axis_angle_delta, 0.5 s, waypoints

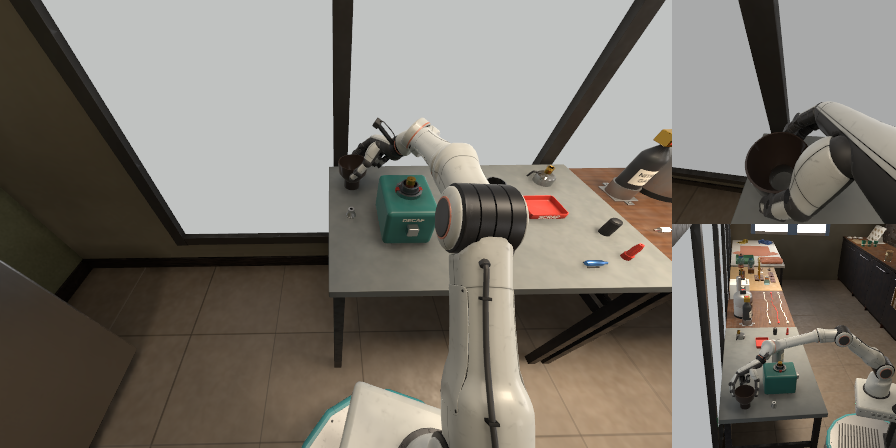R 817 362 90, -16 61 -78, 98 20 -4, 96, tips 21 9 177, 34 127 178, 9 126 178, -15 61 80, -31 59 73. Base. Camera 20 182 633, 66 21 -72, 30 -95 0

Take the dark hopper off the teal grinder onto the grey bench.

position: 0.1 -0.1 -1.0; rotation: 0.08 -0.49 -0.87 0.4; gripper: 7.8; thumb: 0.1 0.0 0.0; index: -0.1 0.0 0.0; middle: 0.0 -0.1 0.0; ring: 0.0 0.1 0.0; little: 0.1 0.0 0.0
base: 0.0 0.0 0.0
